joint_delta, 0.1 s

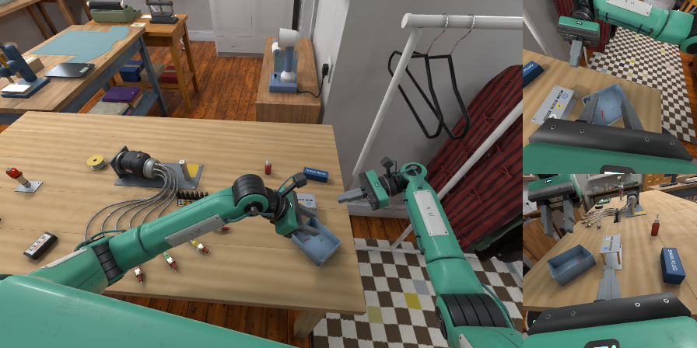R joints 35 16 -18 61 -89 100 -92, 621 -128 56, -28 89 -37, 95 30 0, 0. L joints 29 27 -52 118 -129 63 -11, 479 -41 114, 21 -72 -66, -96 -28 0, 43. Torso joints 688. Camera 132 17 676, 65 14 -75, 22 -98 0

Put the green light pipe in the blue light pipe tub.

L507521516531521515510508
